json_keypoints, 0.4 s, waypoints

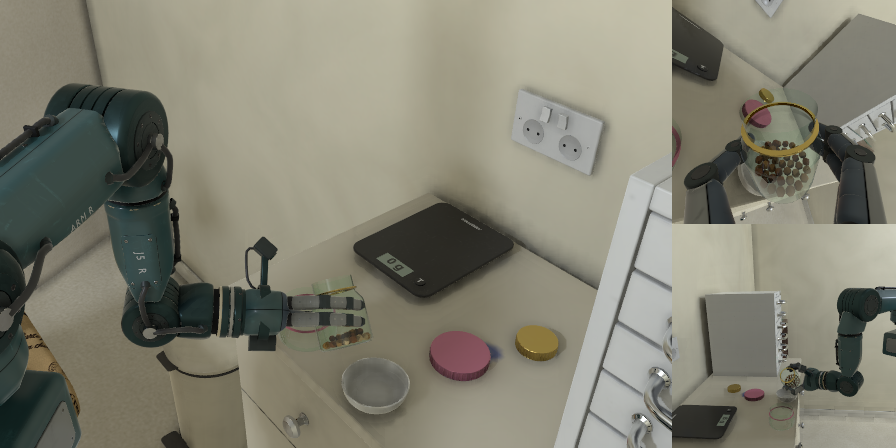R 355 448 114, 95 25 -17, 29 -62 72, 54, tips 0 -37 121, 10 31 123, -10 32 123. Camera 409 -179 681, -9 82 -57, 99 11 0
{"arm": {"points": [241.0, 417.5, 135.0, 344.5, 470.5, 87.7, 366.2, 424.5, 140.9], "thumb": [0.0, -36.8, 121.3], "index": [9.7, 30.9, 123.2], "middle": [-9.7, 31.6, 123.3]}}

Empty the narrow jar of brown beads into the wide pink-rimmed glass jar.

{"arm": {"points": [222.2, 423.0, 133.1, 328.6, 469.3, 90.6, 345.1, 435.2, 135.7], "thumb": [0.0, -4.3, 112.8], "index": [9.7, -0.9, 113.3], "middle": [-9.7, -1.1, 112.4]}}
